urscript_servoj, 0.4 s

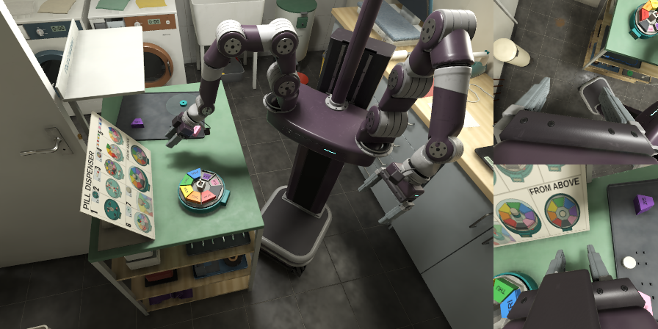R joints 49 10 66 90 -7 -31 3, 364 -513 105, 51 -48 -71, -69 -72 0, 44. L joints 32 2 -2 136 37 43 81, 350 259 308, 33 -29 -90, -64 -77 1, 94. Torso joints 795. Base. Camera 912 164 1009, -54 -30 -79, -54 84 4
servoj([0.8489, 0.1764, 1.1491, 1.5778, -0.1204, -0.5397, 0.0465]) # right
rq_move(136) # right
servoj([0.5575, 0.0323, -0.0432, 2.3663, 0.6522, 0.7575, 1.4204]) # left
rq_move(0) # left
set_torso([0.795])
set_base([0.000, 0.000, 0.0000])

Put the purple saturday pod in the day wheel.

servoj([1.0644, 0.3934, 1.0314, 1.3719, -0.3161, -0.4516, 0.1478]) # right
rq_move(114) # right
servoj([0.5561, 0.0317, -0.0433, 2.3668, 0.6508, 0.7559, 1.4227]) # left
set_base([0.000, 0.000, -0.0002])
